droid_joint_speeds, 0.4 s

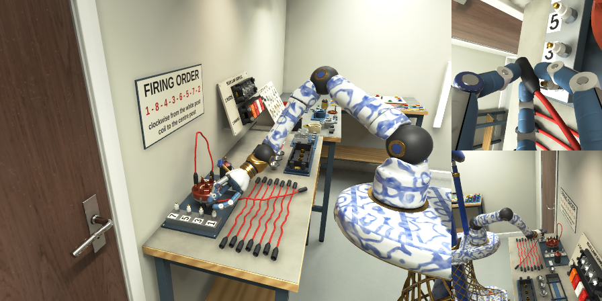R joints 42 60 39 110 91 26 15, 613 105 93, 53 71 -47, -28 -37 -88, 15, tips 0 -16 147, 15 9 148, -12 6 148. Torso joints 579. Base. Camera 271 894 623, 32 -87 -37, -94 -34 -3

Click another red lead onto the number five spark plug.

[-0.07, -0.10, -0.03, 0.00, -0.10, -0.09, 0.20, 1.00, 0.000, 0.004, -0.002, -0.015, -0.008, -0.008, 0.000, 0.000, 0.000, 0.000, 0.000, 0.000, 0.000]
